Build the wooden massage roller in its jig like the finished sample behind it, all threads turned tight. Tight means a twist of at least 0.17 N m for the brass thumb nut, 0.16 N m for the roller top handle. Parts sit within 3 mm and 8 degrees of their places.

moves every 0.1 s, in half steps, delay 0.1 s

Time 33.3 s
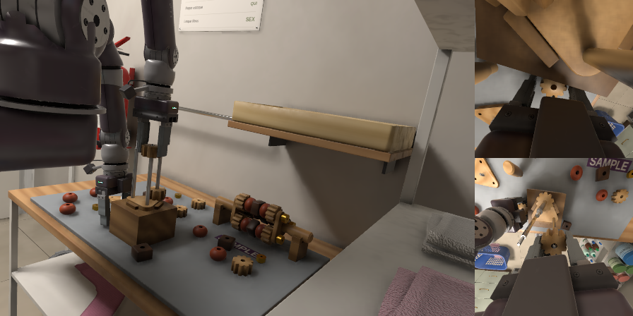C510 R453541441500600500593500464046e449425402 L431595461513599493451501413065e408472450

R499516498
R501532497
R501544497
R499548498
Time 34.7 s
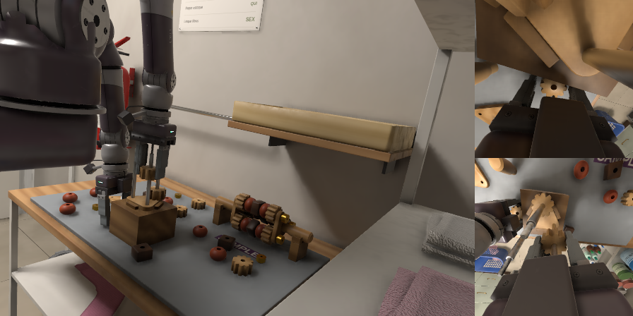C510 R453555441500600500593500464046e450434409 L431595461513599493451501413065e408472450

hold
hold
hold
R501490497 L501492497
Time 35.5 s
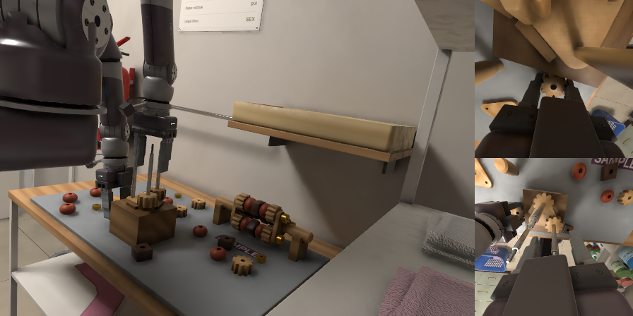C510 R453546441500600500593500464060e449428404 L430587461513599494448502414046e407464448

R510396501 L484392508499524503500
R523406509e501472468 L481384508499530503500e482392502
R545428521e505486482 L481378508500536500500e476392492
R567466533e513498494 L486376504498540501500e467400476
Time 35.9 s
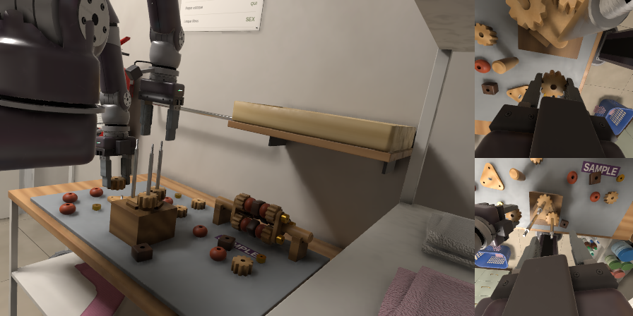C510 R458527444500600500593500464060e451420395 L427563463512599492432502426046e402442447

R585510542500502500500 L494376499498542501500
R587550546 L508378487499542503500
R582582542 L526380474499542503500
R571604535501502497500 L541390461498540501500
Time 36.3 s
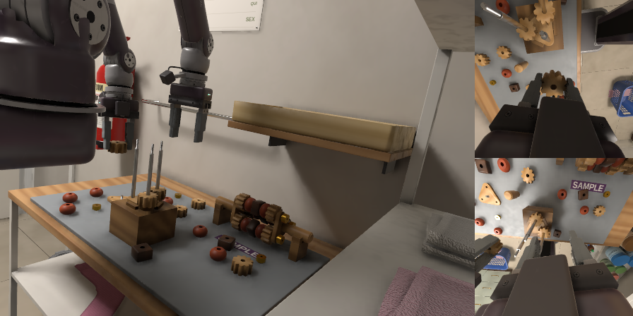C510 R475535453499600499593501463060e460430404 L428538460508599490414502449046e395425437

R556616528 L554404450498536501500
R543616522 L560426446498530501500
R532610515503502498500 L557450448498522501500
R521604510e526578540 L545474459497514499500e510498489
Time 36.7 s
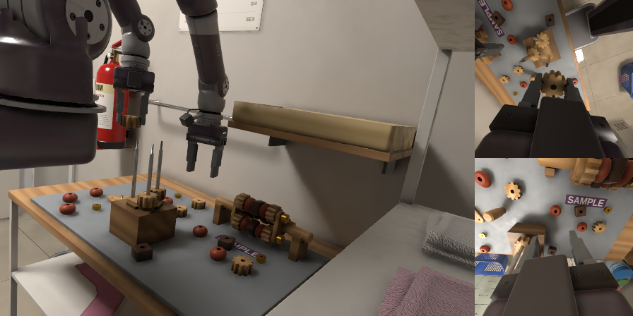C510 R485559458499600499593500462060e469448415 L440522450505599488405501469046e395419428

R513596506 L530494473499510498500e514506493
R508586504 L515504486e512506500
R502578503 L504504492e508504502
R501562502
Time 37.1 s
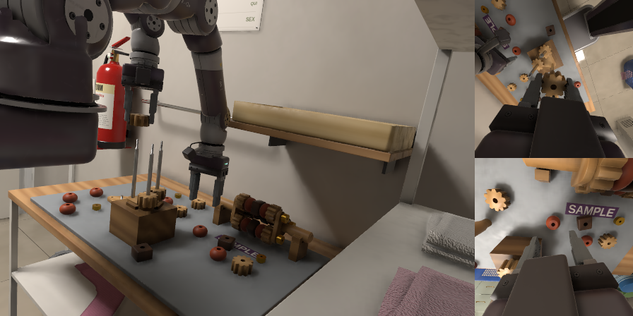C510 R488577459500600500592500462060e472463420 L444522447505599487404501473046e397420427

R499542498
R499522498
R498510497
hold
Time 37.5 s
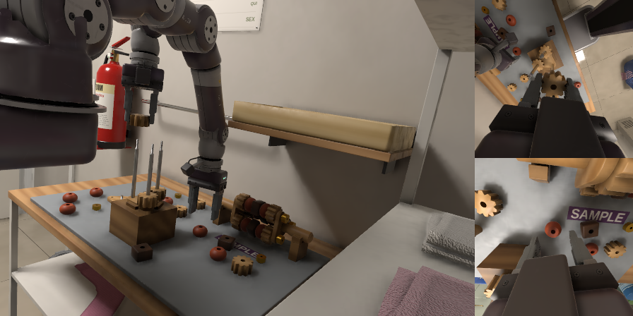C510 R488584459500600500592500462060e472468421 L444522447505599487404501473046e397420427

hold
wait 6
R497508499 L496504505
R497520499 L495512511
R497534499 L494528513
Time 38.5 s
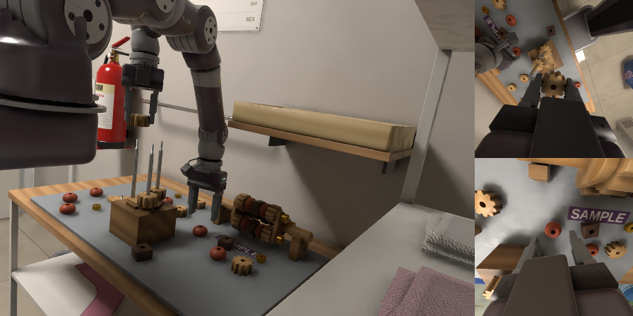C510 R487585459500600500592500462060e472470422 L444523447505599487404501473046e397420428

R497542499 L495542511
R499542498 L497548507500500500500
R499538498 L498546501
R499530498 L498538497
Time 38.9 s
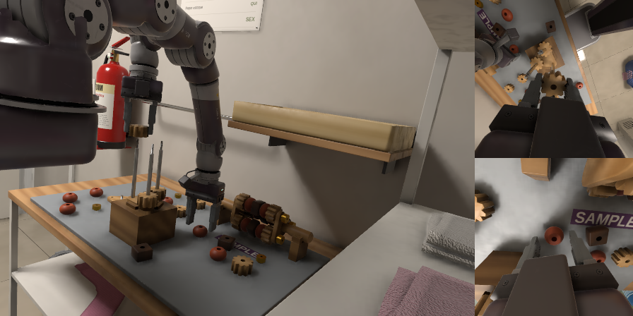C510 R487593459500600500592500462060e473478423 L443532450504599487404501473046e402425432

R499520498 L498530497
R499508498 L499520498
L499514498
hold
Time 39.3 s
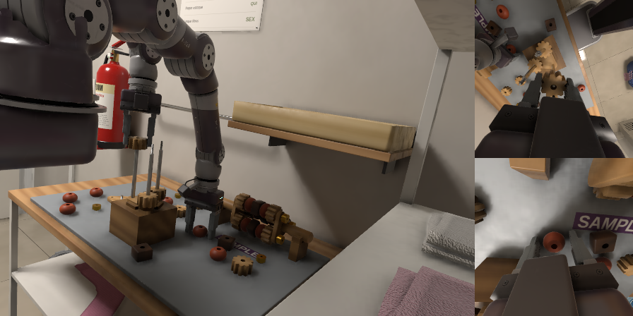C510 R487597459500600500592500462060e473481423 L443538450504599487404501473046e404428433

hold
hold
hold
L499508498
L499518498
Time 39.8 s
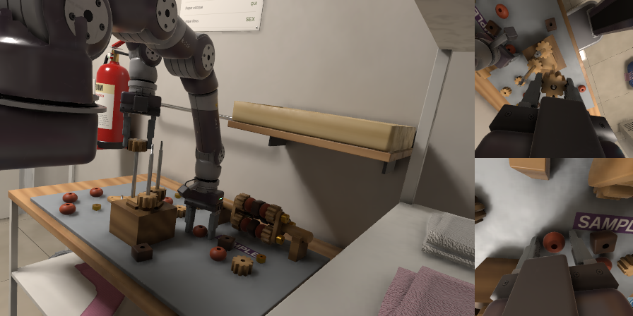C510 R487597459500600500592500462060e473481423 L443539450505599487404501473046e404428434

L499534498
L499546498
L499550498
L499544498
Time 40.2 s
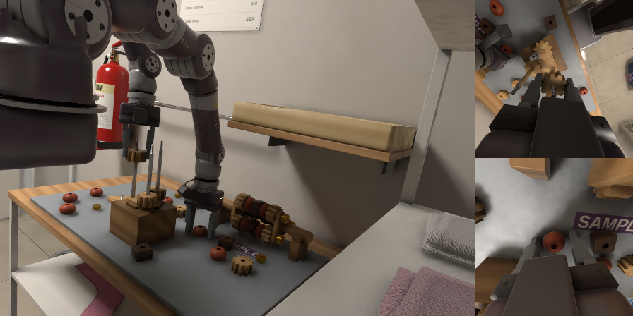C510 R487597459500600500592500462060e473481423 L443548450504599487404501473046e408434436

L499530498
L498518497
L499508498
hold
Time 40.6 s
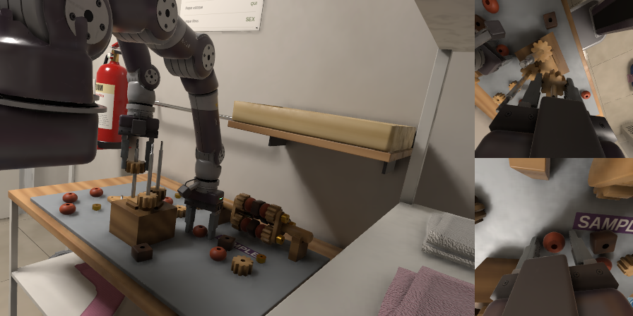C510 R487597459500600500592500462060e473481423 L443553450505599487404501473046e410437437

hold
hold
R499498498500500500477 L499498498500500500514
hold
hold
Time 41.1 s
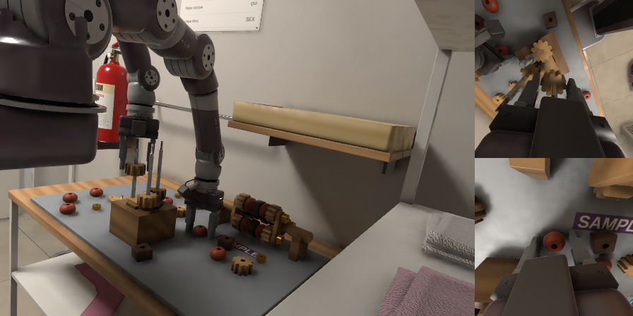C510 R487597459500600500592500462038e473481423 L443553450505599487404501473060e410437438

hold
R499492498 L499490498
R499482498 L499478498
R498464497 L499456498
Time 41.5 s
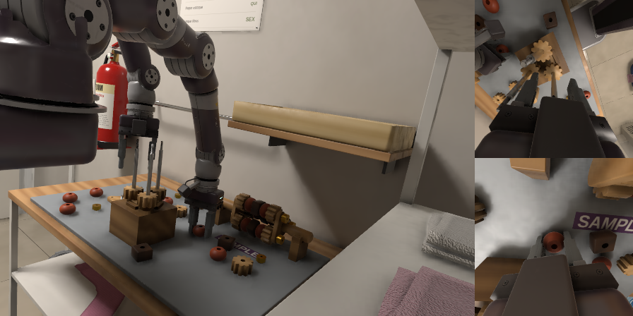C510 R487596459500600500592500462039e473480423 L443551450505599487404501473060e410436437

R492442496 L499430498
R486420493500502500500 L498412501501500502500
R478404488 L498406508504500502500
R474394486 L504422528508500502500
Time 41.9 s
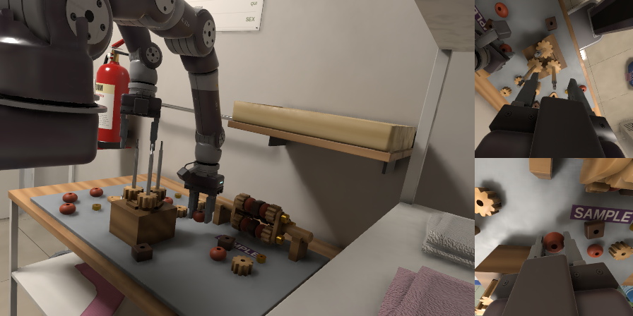C510 R485581458500600501592500461039e471465421 L443535451504599489404501473060e403426432

R470388484 L510446556511500502500
R466386481 L516482583511498505500
R462384482 L519518605512498507500
R459386481498502501500 L521546613512498504500
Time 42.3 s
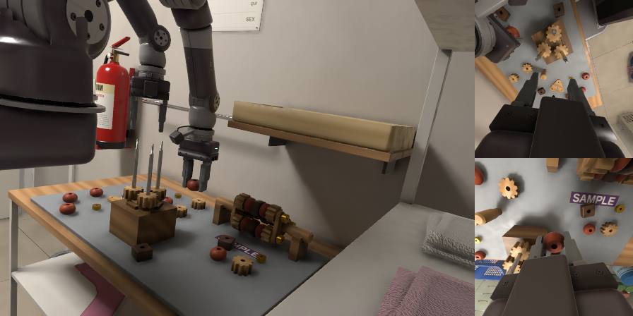C510 R478558455500600501592500461039e465444414 L446530467502600496404500472060e404427438

R456388481 L520564611510498501500
R451390477 L518576603507498500500
R446392473 L518584596504498499500
R444404470 L518592589502496499500
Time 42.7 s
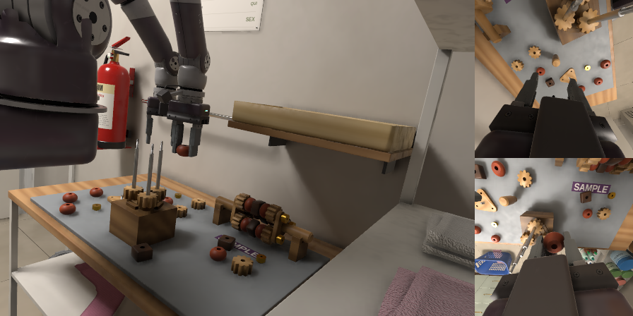C510 R468535451501600501592500460039e456427403 L451545489500600499404500471060e413443452

R443420471 L516600583502496499500
R445442474 L515606574503496498500
R451470477 L511608560
R464494481 L507602543503498498500
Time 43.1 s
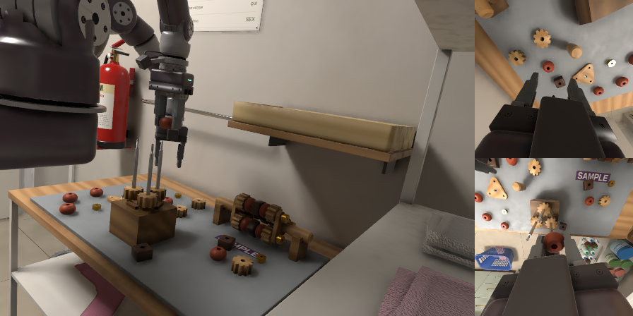C510 R458523446500600501592500460039e450418394 L454566504500600499405500468060e417465464

R477510487498502501500 L506586527
R489512495 L504564514502498499500
L501542504
L500524500
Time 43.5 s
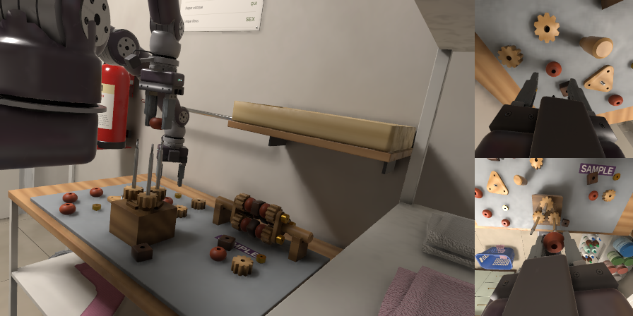C510 R455525445500600500591500459039e448418394 L455580509500600499405500467060e419480468

R499498496
hold
hold
hold
hold
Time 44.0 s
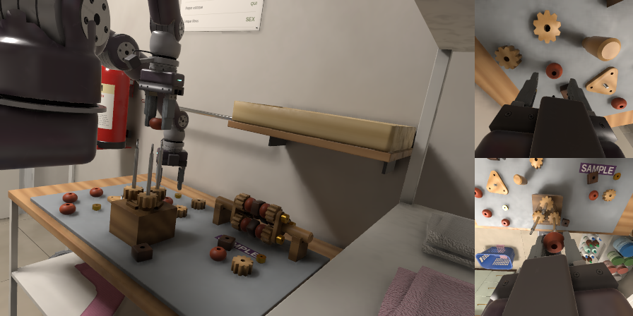C510 R455525445500600500591500459039e448418394 L455581509501600500405501467060e419481468

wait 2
L498498497
hold
R498500494 L499504498
R495506489 L501512497
